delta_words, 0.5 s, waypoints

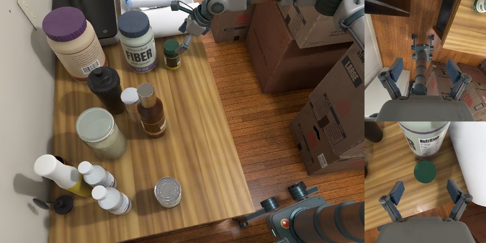R -18 684 662, -54 84 5, 10 0 99, 96. L 188 527 -63, 0 100 0, -36 0 93, 96. Base. Camera 1750, -1 90 44, 100 1 0

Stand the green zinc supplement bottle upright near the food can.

R left 42 down 70 away 7 tipaway 0 L right 0 B500500500
